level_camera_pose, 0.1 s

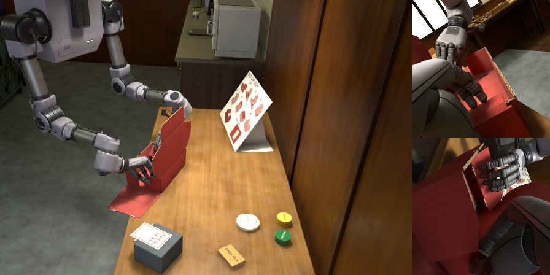R -182 928 1302, 61 79 -3, 33 -22 92, 0, tips 15 37 124, 20 48 125, 5 52 124, -12 56 121, -28 49 109. L -159 926 1529, -22 95 -24, 30 30 91, 56, tips 15 -12 124, 24 -82 126, 5 -83 125, -14 -83 122, -35 -83 110. Base. Camera 1763, 2 49 87, 100 -5 0
R455732576561579497533478592000t500500500i500500500m500500500r500500500l500500500 L460732632478595476530530591056t500500500i500500500m500500500r500500500l500500500 B500500500

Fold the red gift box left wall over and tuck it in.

R454732576561579498533477592000t507528488i498480490m500493496r500499499 L460733632478596484531522592056t500501500m500501500
